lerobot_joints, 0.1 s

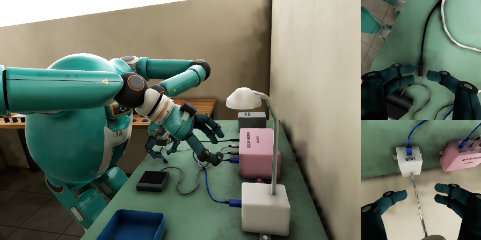R joints 101 96 -80 124 65 -38 -28, 570 -245 194, 69 31 -65, -23 95 21, 50, tips 0 -34 131, 12 33 132, -12 33 132. L joints 103 35 -82 124 80 -84 -29, 309 -5 26, 0 0 -100, 78 63 0, 20, tips 0 19 129, 12 -18 130, -12 -19 130. Torso joints 421. Base. Camera 664 -723 434, -34 88 -32, 94 33 -9
{"right_j1.pos": 101.0, "right_j2.pos": 95.6, "right_j3.pos": -79.9, "right_j4.pos": 123.7, "right_j5.pos": 65.3, "right_j6.pos": -37.9, "right_j7.pos": -28.3, "right_grip.pos": 39, "right_thumb_x.pos": 0.0, "right_thumb_y.pos": -33.9, "right_thumb_z.pos": 131.1, "right_index_x.pos": 11.5, "right_index_y.pos": 32.8, "right_index_z.pos": 132.0, "right_middle_x.pos": -11.5, "right_middle_y.pos": 33.0, "right_middle_z.pos": 131.8, "left_j1.pos": 102.7, "left_j2.pos": 34.7, "left_j3.pos": -82.3, "left_j4.pos": 124.4, "left_j5.pos": 80.3, "left_j6.pos": -83.7, "left_j7.pos": -28.7, "left_grip.pos": 16, "left_thumb_x.pos": 0.0, "left_thumb_y.pos": 18.9, "left_thumb_z.pos": 128.7, "left_index_x.pos": 11.5, "left_index_y.pos": -18.4, "left_index_z.pos": 130.0, "left_middle_x.pos": -11.5, "left_middle_y.pos": -18.8, "left_middle_z.pos": 130.1, "t1.pos": 421.0, "forward.pos": 0.0, "left.pos": 0.0, "turn_left.pos": 0.0}

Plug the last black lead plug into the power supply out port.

{"right_j1.pos": 101.0, "right_j2.pos": 95.6, "right_j3.pos": -79.9, "right_j4.pos": 123.7, "right_j5.pos": 65.3, "right_j6.pos": -37.9, "right_j7.pos": -28.4, "right_grip.pos": 39, "right_thumb_x.pos": 0.0, "right_thumb_y.pos": -34.4, "right_thumb_z.pos": 131.4, "right_index_x.pos": 11.5, "right_index_y.pos": 33.9, "right_index_z.pos": 131.5, "right_middle_x.pos": -11.5, "right_middle_y.pos": 33.0, "right_middle_z.pos": 132.1, "left_j1.pos": 101.3, "left_j2.pos": 34.5, "left_j3.pos": -83.7, "left_j4.pos": 124.8, "left_j5.pos": 77.5, "left_j6.pos": -82.9, "left_j7.pos": -27.6, "left_grip.pos": 15, "left_thumb_x.pos": 0.0, "left_thumb_y.pos": 19.9, "left_thumb_z.pos": 128.7, "left_index_x.pos": 11.5, "left_index_y.pos": -18.3, "left_index_z.pos": 131.0, "left_middle_x.pos": -11.5, "left_middle_y.pos": -18.8, "left_middle_z.pos": 131.1, "t1.pos": 420.9, "forward.pos": 0.0, "left.pos": 0.0, "turn_left.pos": 0.0}
